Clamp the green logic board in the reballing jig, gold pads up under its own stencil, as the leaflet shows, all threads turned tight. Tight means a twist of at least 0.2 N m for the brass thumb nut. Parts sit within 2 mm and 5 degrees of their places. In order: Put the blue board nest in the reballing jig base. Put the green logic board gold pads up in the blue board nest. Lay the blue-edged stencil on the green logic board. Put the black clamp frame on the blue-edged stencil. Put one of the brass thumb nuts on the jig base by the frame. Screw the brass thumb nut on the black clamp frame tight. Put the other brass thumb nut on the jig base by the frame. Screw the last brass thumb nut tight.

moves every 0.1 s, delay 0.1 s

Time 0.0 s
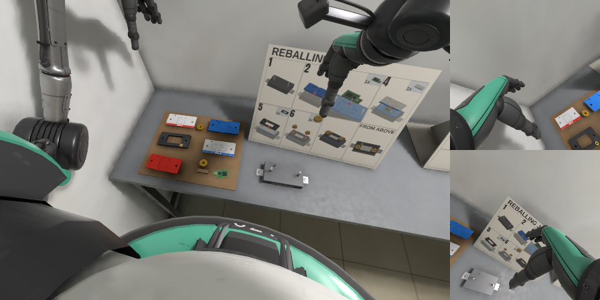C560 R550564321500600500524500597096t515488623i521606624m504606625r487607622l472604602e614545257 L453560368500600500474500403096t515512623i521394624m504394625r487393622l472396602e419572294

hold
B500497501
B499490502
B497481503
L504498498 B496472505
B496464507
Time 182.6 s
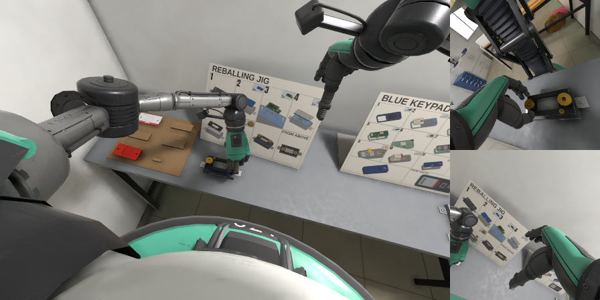C558 R551565325500600500524500597096t515488623i521606624m504606625r487607622l472604602e617537257 L507645326500600500486500599034t516477624i524429626m506428625r490459563l478460558e444560311

L488480501500479500500r500500502l500500501e464488501
L474469504500485500500
L465463505r500500502
L463462505499498500500l501501501
L466466505
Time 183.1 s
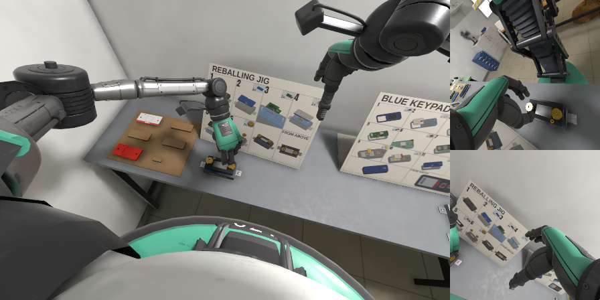C558 R551565325500600500524500597096t515488623i521606624m504606625r487607622l472604602e617537257 L496630327500600500460500592034t516477624i524429626m506428625r490459566l478460559e422551310

L471471505
L477478503500500500500
L483483502e486489496
L490489502e493491499
hold
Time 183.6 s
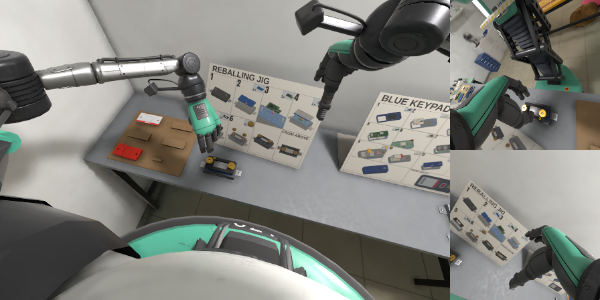C558 R551565325500600500524500597096t515488623i521606624m504606625r487607622l472604602e617537257 L483618330500600500459500591034t516477624i524429626m506428625r490459566l479461560e412544308

hold
hold
hold
hold
hold
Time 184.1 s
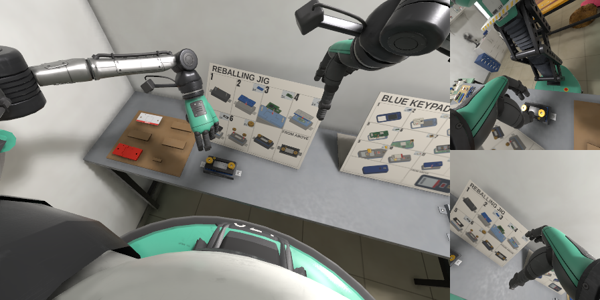C558 R551565325500600500524500597096t515488623i521606624m504606625r487607622l472604602e617537257 L483617330500600500460500591034t516477624i524429626m506428625r490459566l479461560e412544308

hold
hold
hold
hold
hold
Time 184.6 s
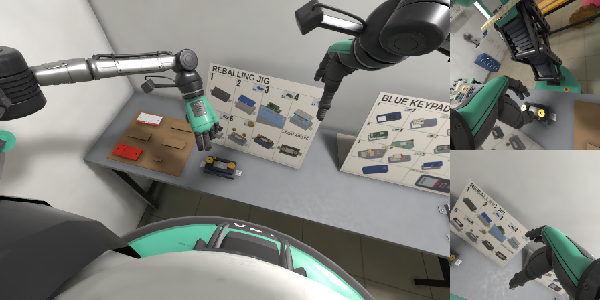C558 R551565325500600500524500597096t515488623i521606624m504606625r487607622l472604602e617537257 L483617330500600500460500591034t516477624i524429626m506428625r490459566l479461560e412544308

done
